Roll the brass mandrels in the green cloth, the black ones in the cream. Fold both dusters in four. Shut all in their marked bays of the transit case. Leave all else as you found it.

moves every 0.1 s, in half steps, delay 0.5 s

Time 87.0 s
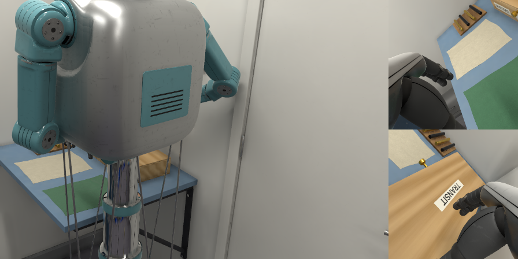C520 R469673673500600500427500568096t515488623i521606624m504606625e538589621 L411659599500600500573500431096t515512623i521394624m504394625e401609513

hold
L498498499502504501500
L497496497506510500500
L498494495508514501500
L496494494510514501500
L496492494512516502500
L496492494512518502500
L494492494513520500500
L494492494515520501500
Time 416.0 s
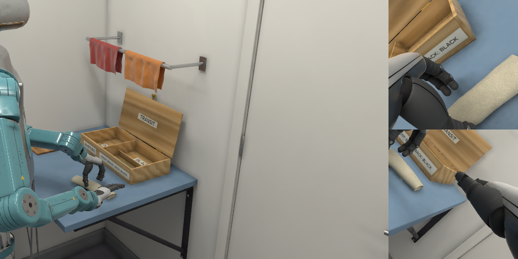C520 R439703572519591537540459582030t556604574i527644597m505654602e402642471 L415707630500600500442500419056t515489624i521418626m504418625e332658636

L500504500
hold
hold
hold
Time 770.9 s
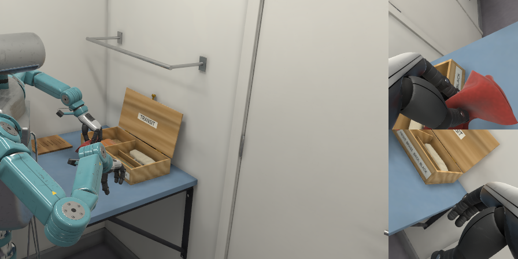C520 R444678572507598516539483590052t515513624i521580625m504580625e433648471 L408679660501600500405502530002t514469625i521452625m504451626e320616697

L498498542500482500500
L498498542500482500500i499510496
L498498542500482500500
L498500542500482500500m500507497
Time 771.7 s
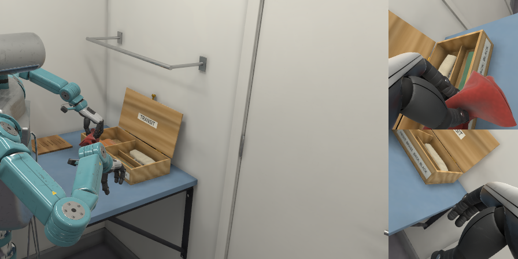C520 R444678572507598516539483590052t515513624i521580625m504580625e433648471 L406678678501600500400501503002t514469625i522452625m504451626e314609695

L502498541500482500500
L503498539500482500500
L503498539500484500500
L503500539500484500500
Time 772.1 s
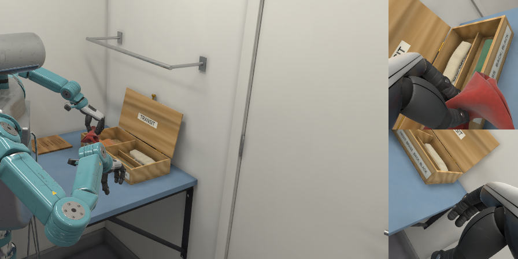C520 R444678572507598516539483590052t515513624i521580625m504580625e433648471 L406678687501600501401501489002t514470625i523453625m503452626e313607694

L504500537501484498500
L504500535501484498500
L504498535502484501500
L504498535502484501500
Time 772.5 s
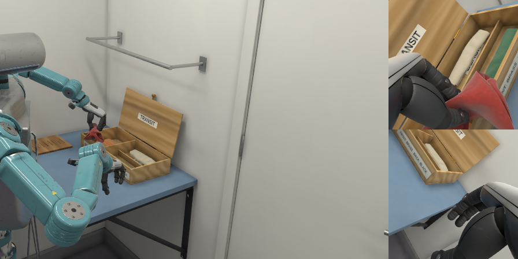C520 R444678572507598516539483590052t515513624i521580625m504580625e433648471 L406678696501600501403501477002t513470625i523453625m503452626e313607694

L507500534500484500500
L508500532500484500500
L506500530500486500500t503481495
L506502530500488500500
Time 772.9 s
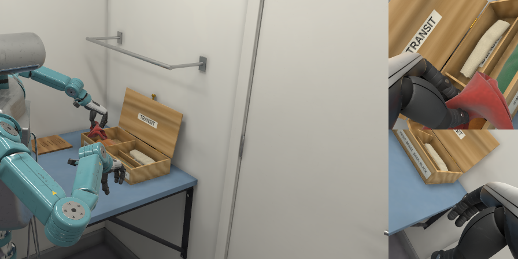C520 R444678572507598516539483590052t515513624i521580625m504580625e433648471 L407678705502600501406502465002t513470625i523453625m503452626e314608695

L507504528501490498500
L510508527503490499500
L510512527502490501500
L508514526500492500500
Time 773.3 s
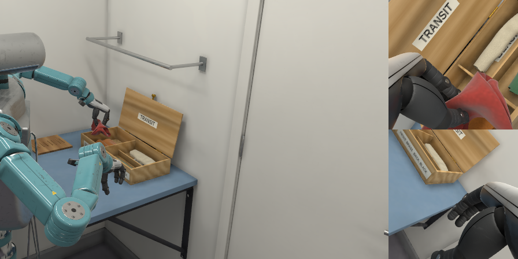C520 R444678572507598516539483590052t515513624i521580625m504580625e433648471 L408678712501600501411502454002t513470625i523453625m503452626e316610695

L508516526500492500500
L508516524500492500500
L509516522501492498500
L510516520503492499500
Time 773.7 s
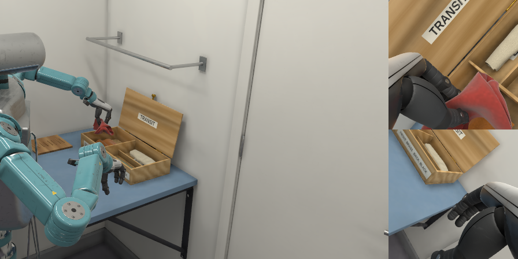C520 R444678572507598516539483590052t515513624i521580625m504580625e433648471 L410679718502600502415502447002t513470625i523453625m503452626e318613696

L509516518502492501500
L509514518500494500500
L507512517500494500500
L505508510
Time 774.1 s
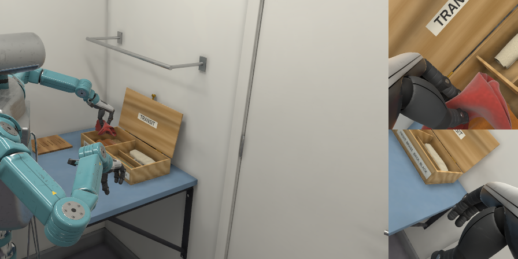C520 R444678572507598516539483590052t515513624i521580625m504580625e433648471 L412682724501600501419502442002t513470625i523453625m503452626e321617697

hold
hold
hold
hold
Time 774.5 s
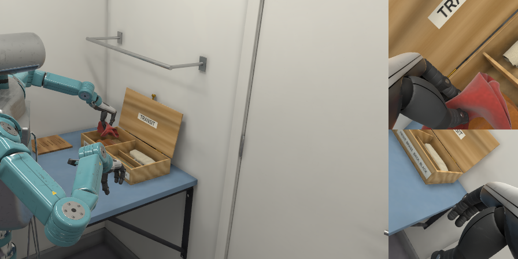C520 R444678572507598516539483590052t515513624i521580625m504580625e433648471 L414685728502600502422502438002t513470625i523453625m503452626e324620698

hold
L500504500
L500510500
L501514498
L499516497
L499518497
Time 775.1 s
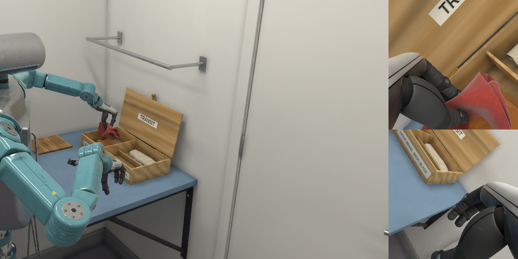C520 R444678572507598516539483590052t515513624i521580625m504580625e433648471 L414686729502600502423502436002t513470625i523453625m503452626e325621698

L501518498
L501520498
L500520500
L500520500
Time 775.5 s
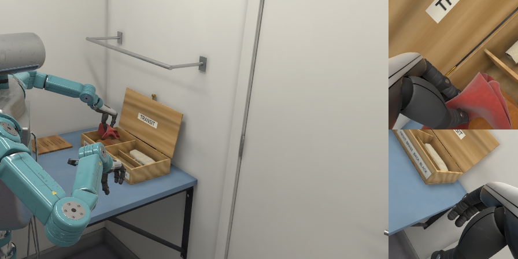C520 R444678572507598516539483590052t515513624i521580625m504580625e433648471 L414689729502600502423502436002t513470625i523453625m503452626e326622698

L500520500
L500522500
L500522500
L500522500
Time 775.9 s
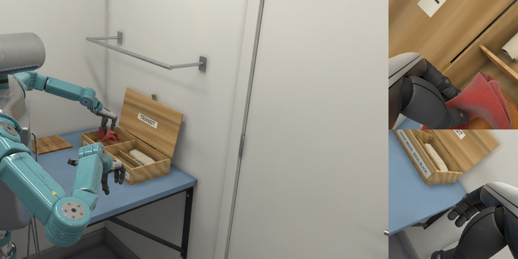C520 R444678572507598516539483590052t515513624i521580625m504580625e433648471 L414693729501600502423502436002t513470625i523453625m503452626e326623698

L500520500
L502518501
L502518501
L499518502
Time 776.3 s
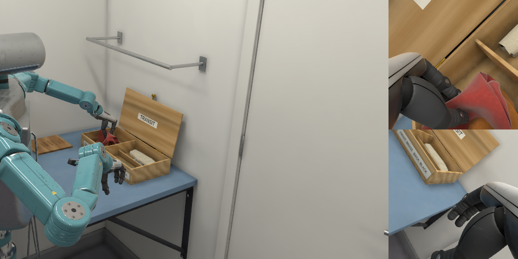C520 R444678572507598516539483590052t515513624i521580625m504580625e433648471 L414697729502600502423502436002t513470625i523453625m503452626e327625698

L499516502e508502501
L501514503
L501510503
L500508500
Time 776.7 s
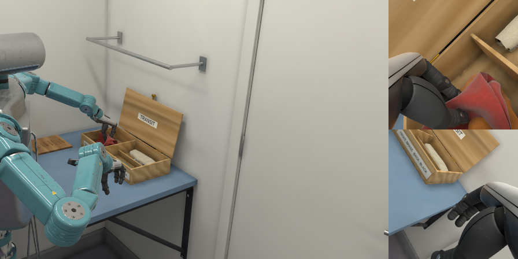C520 R444678572507598516539483590052t515513624i521580625m504580625e433648471 L414702729502600502423502436002t513470625i523453625m503452626e328627697

hold
hold
hold
L500502500
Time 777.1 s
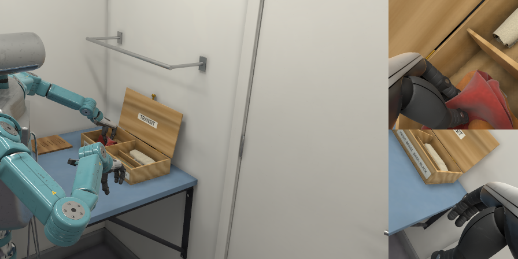C520 R444678572507598516539483590052t515513624i521580625m504580625e433648471 L415705729502600502423502436002t512470625i523453625m503452626e330628697

hold
L500504500
hold
hold
L500504500
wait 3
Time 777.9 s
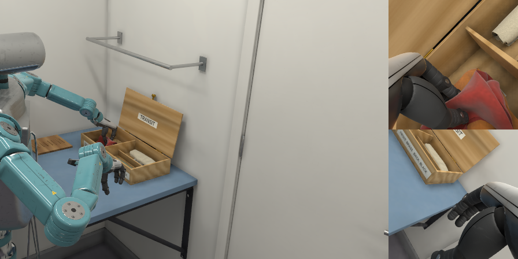C520 R444678572507598516539483590052t515513624i521580625m504580625e433648471 L415706729502600502423503436002t512470625i523453625m503452626e330629697

L500504500
hold
hold
R500500500
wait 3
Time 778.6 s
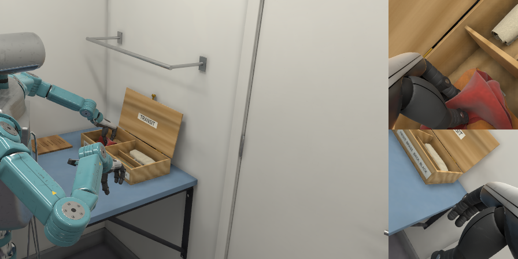C520 R444678572507598516539483590052t515513624i521580625m504580625e433648471 L415706729502600502423503436002t512470625i523453624m503452626e330629697

L498504499
hold
L500504500
L500506500
hold
hold
L500502500
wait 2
Lt504483496i498506498m502504498
Lt503499500i499489503m500486502
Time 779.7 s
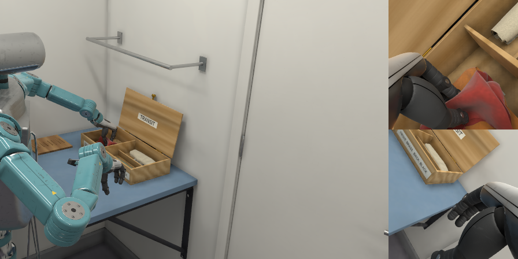C520 R444678572507598516539483590052t515513624i521580625m504580625e433648471 L415707729501600502423503436002t513470625i523453624m503452626e330629697

Lt502522501i501465504m499467502
Lt502534499i500451501m500457500
Lt501533498i498458498m501468498
Lt500519498i498477497m502483498
Lt500507499i499488497m501491498
Li500496499
Li500498499
